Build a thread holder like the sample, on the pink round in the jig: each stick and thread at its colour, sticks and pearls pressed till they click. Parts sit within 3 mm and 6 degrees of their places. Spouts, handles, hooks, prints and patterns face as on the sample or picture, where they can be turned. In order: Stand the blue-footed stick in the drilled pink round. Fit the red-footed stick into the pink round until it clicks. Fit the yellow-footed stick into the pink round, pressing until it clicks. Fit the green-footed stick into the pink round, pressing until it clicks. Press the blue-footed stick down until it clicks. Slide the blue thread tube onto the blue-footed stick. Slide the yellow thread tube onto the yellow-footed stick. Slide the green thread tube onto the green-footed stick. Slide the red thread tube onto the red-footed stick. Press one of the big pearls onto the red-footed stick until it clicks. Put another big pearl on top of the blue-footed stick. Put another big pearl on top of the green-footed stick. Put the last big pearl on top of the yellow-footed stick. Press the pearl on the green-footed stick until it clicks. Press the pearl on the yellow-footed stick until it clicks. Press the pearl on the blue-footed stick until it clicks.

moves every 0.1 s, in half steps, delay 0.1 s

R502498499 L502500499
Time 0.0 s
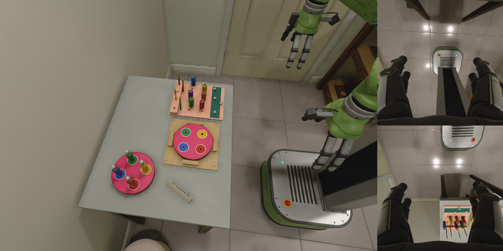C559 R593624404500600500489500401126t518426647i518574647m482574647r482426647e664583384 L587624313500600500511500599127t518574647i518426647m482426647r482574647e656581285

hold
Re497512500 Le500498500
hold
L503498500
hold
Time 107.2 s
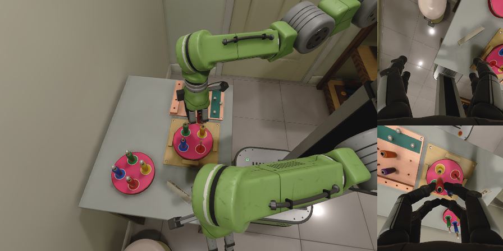C559 R504637336501600501520501402011t518486646i518514646m482506643r482494643e572578368 L512634266501600500473500596127t518574647i518426647m482426647r482574647e585588285

R495498452498518501500
R498498477498512501500
R501498494
hold
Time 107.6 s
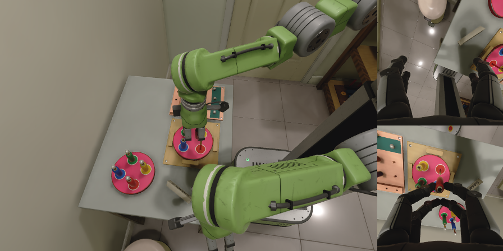C559 R503637327500600501509501400011t518486646i518514646m482506643r482494643e570576364 L512634266501600500473500596127t518574647i518426647m482426647r482574647e585588285

hold
R512508504
R522516504
R520520503502500499500
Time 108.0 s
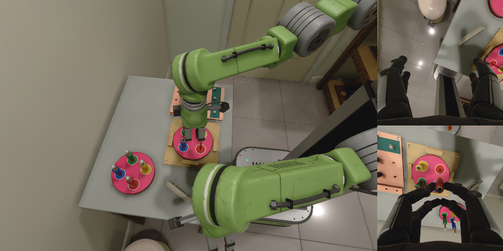C559 R503637327500600500509500400011t518486646i518514646m482506643r482494643e571577364 L513634266501600500473500596127t518574647i518426647m482426647r482574647e585588285

R508520501
R502524503502500499500
R501528502
R501540502
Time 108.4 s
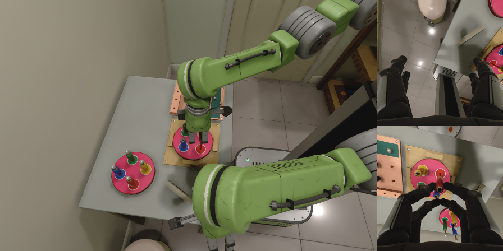C559 R506642327501600502509502400011t518486646i518514646m482506643r482494643e572579365 L513634266501600500473500596127t518574647i518426647m482426647r482574647e585588285

R504556502
R504558502
R504554502501498502500
R504540502
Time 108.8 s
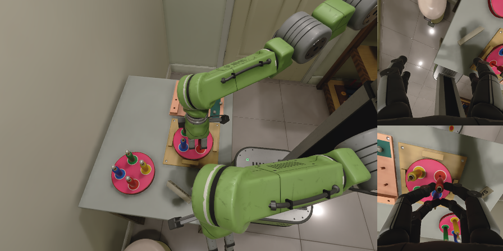C559 R506653327501600502509502400011t518486646i518513645m482506643r482494643e572583364 L512634266501600500473500596127t518574647i518426647m482426647r482574647e585588285

R501524502
R501512502t500509497i500487495m500494498r500506498
Rt500505498i500493498m500499500r500501500
Rt500504499i500495499m500501501r500499501
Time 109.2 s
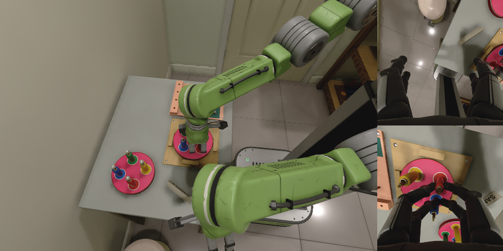C559 R506659327501600503510503401011t518486646i518513645m482506643r482494643e571585364 L513634266501600500473500596127t518574647i518426647m482426647r482574647e585588285

hold
Rt500503499i500495499
R504498502500502500500t500501499i500498499
Rt500500499i500500499
